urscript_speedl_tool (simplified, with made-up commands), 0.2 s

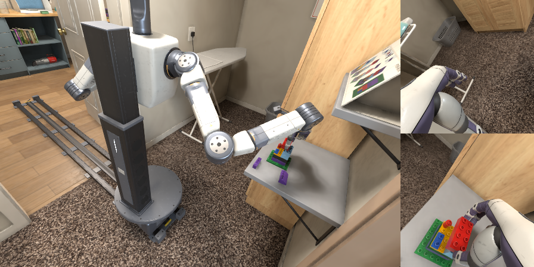R 442 497 636, 0 100 0, 57 0 82, 57, tips 15 12 124, 24 84 125, 6 84 125, -10 42 56, -22 42 51. L -331 621 1232, 0 100 0, -95 0 -31, 96, tips 15 12 123, 21 -106 124, 4 -106 125, -13 -107 122, -28 -104 102. Camera 610, 6 60 79, 100 -10 0

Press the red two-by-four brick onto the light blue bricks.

right: speedl(in_tool([0.001, -0.001, 0.019, 0.01, 0.03, 0.00]), a=5)
right: rq_move(143)
right: set_thumb([0.000, 0.000, 0.000])
right: set_index([0.000, 0.000, 0.000])
right: set_middle([0.000, 0.000, 0.000])
right: set_ring([0.000, 0.000, 0.000])
right: set_little([0.000, 0.000, 0.000])
left: speedl(in_tool([0.000, 0.000, 0.000, 0.00, 0.00, 0.00]), a=5)
left: rq_move(0)
left: set_thumb([0.000, 0.000, 0.000])
left: set_index([0.000, 0.000, 0.000])
left: set_middle([0.000, 0.000, 0.000])
left: set_ring([0.000, 0.000, 0.000])
left: set_little([0.000, 0.000, 0.000])
